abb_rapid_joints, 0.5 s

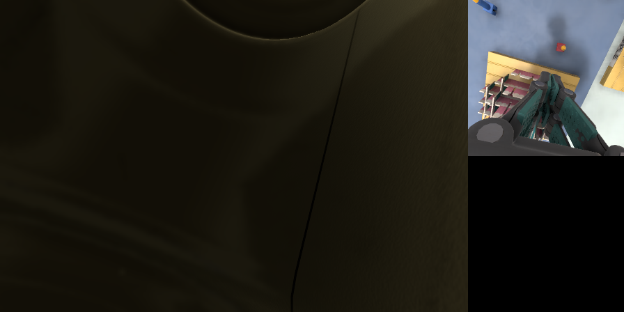R joints 132 9 30 86 -33 -57 -23, 830 -63 905, -1 1 -100, 84 -54 -1, 1. Torso joints 505. Camera 232 -288 1229, 83 18 -53, 25 -97 6
MoveAbsJ [131.6,9.4,30.2,85.9,-33.4,-57.3,-22.9], vmax, fine, tool0;
g_MoveTo 0.8;
Set_torso [505.0];

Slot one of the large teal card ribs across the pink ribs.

MoveAbsJ [129.9,9.3,29.9,86.3,-34.5,-55.3,-22.1], vmax, fine, tool0;
g_MoveTo 0.0;
